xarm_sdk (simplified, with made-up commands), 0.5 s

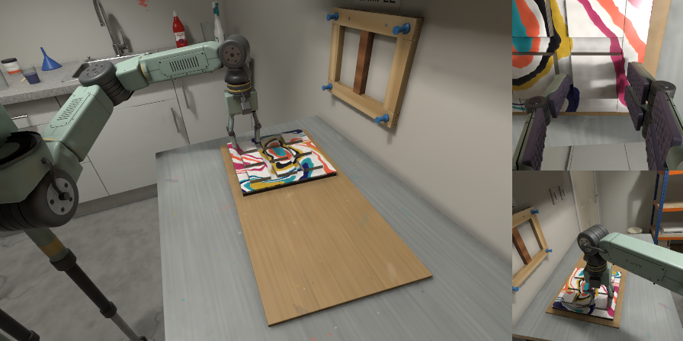R 689 201 61, 0 0 -100, -100 8 0, 59. Base. Camera 525 -485 459, 21 78 -60, 94 -32 -8
arm.set_servo_cartesian([688.5, 200.6, 60.7, 179.9, 0.1, -94.8])
arm.set_gripper_position(421)
base.move(0.0, 0.0, 0.0)

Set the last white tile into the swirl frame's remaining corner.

arm.set_servo_cartesian([667.2, 191.8, 85.9, 179.9, 0.0, -94.8])
base.move(-0.2, 0.0, 0.0)
